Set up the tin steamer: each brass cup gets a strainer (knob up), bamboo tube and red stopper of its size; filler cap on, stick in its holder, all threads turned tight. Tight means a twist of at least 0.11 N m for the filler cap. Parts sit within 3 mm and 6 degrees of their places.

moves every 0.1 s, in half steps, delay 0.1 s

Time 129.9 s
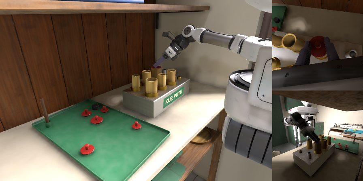C523 R525561477432569523532500595032e613532387

R496460493
R487460479
R475470460499494499500
R460484434499486499500e507484490
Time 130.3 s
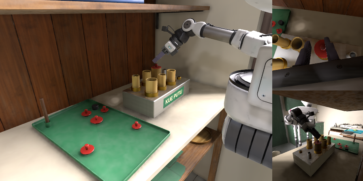C523 R523553474432569523532500595032e613529387

R449496418500480500500e512492487
R443506409500476500500e511502491
R441512408500472500500e506506497
R443516407499470501500e501510501
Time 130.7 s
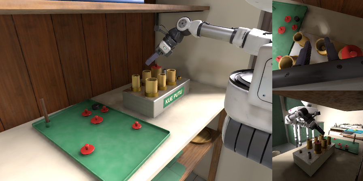C523 R511552456429570512517500599032e615527384

R443518407499470501500
R444520408500468500500
R444520408500468500500
R443522407499468499500e482512519
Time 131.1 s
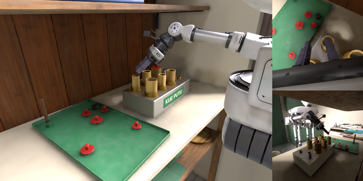C523 R499556435428570496493499600032e614530386

R446522406499466499500e476510522
R446524406500466500500e471514525
R446524409499466501500e469518526
R446524409499466501500
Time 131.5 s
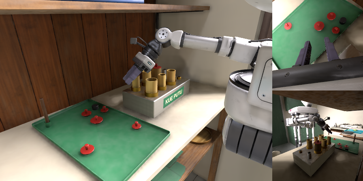C523 R487561415432570478469500595032e609533390

R447524408500466500500
R447526408500468500500
R448526409500470500500e444510530
R447526411500470500500e443506528
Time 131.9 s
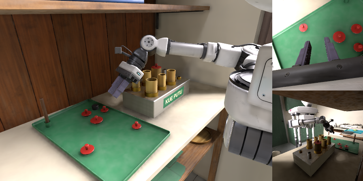C523 R475567395439570462446500584032e600537397

R447526411500472500500e434508528
R447528411500474500500e430510527
R450530413500476500500e430512524
R454534420499478501500e431514520
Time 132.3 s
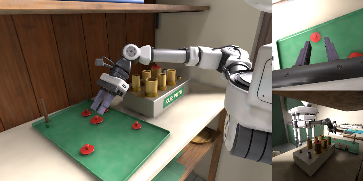C523 R463573375449570450430500571032e586538403

R460536434499482501500e441514515
R474536458500490500500
R485528478500496500500
R497514492500498500500
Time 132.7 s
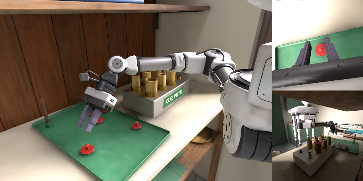C523 R456581363455570444423500563032e573541407

hold
R500500500
hold
R500514500
R500550500
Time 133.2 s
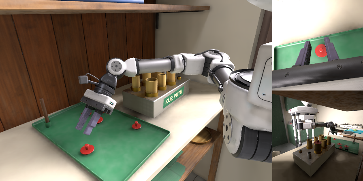C523 R456582362455570444422500563032e572542407

R500574500
R500574500e496530502
R501554501
R501526501
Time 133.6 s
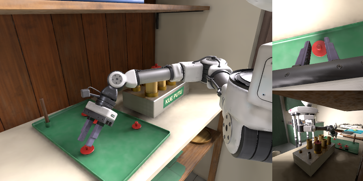C523 R456595362455569444422500563032e572549407

hold
hold
R500500500500500500468
hold
hold
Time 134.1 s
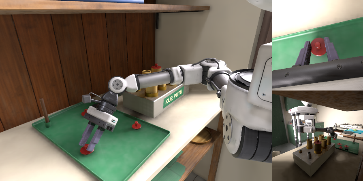C523 R456598362455569444422500563032e572550407

hold
hold
hold
hold
R504482507
